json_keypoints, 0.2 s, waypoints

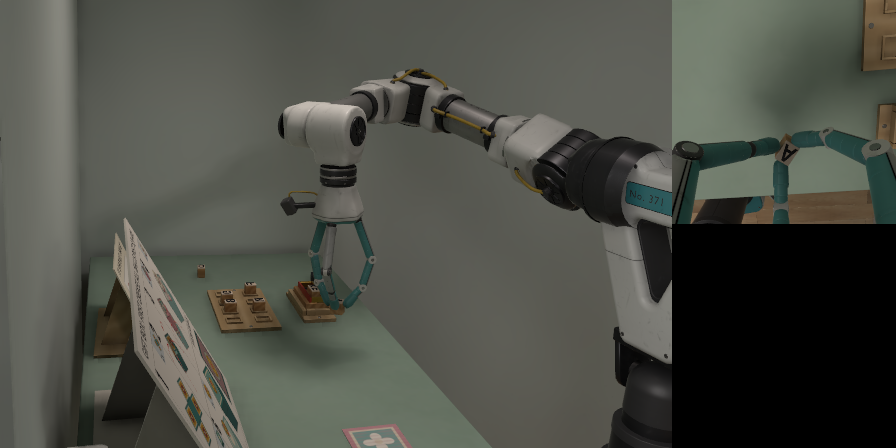R 402 -341 899, -6 3 -100, -68 -73 2, 16, tips 0 -11 197, 16 6 198, -15 5 198. Base. Camera 911 639 1331, -43 -86 -26, -90 43 8
{"arm": {"points": [410.0, -345.4, 1019.0, 414.6, -328.1, 898.9, 389.9, -354.9, 899.7], "thumb": [0.0, -11.3, 197.2], "index": [16.0, 6.1, 198.4], "middle": [-14.7, 4.7, 198.2]}, "base": [0.0, 0.0, 0.000]}

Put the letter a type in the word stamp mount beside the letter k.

{"arm": {"points": [403.3, -383.6, 1020.5, 403.7, -377.0, 900.2, 383.0, -382.8, 901.7], "thumb": [0.0, -11.1, 197.2], "index": [7.5, 4.3, 196.3], "middle": [-5.8, 3.2, 195.7]}, "base": [0.0, 0.1, 0.000]}
